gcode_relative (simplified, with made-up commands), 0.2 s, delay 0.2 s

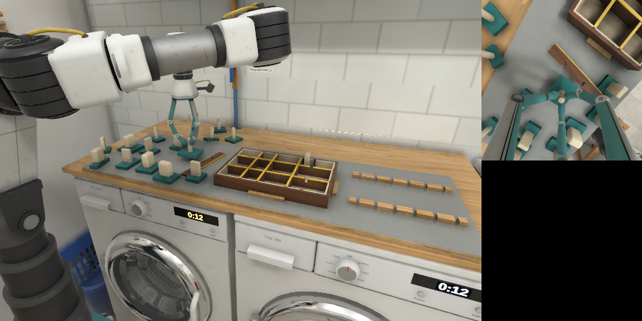R 473 -171 84, 0 0 -100, -100 -9 0, 11, tips 0 -13 199, 9 6 199, -11 6 199. Base. Camera -273 -678 427, 83 36 -43, 39 -92 -2

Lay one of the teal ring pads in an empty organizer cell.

G91 G1 X-12.4 Y-49.0 Z8.8 A0.0 B0.4 C-0.5 S0.0
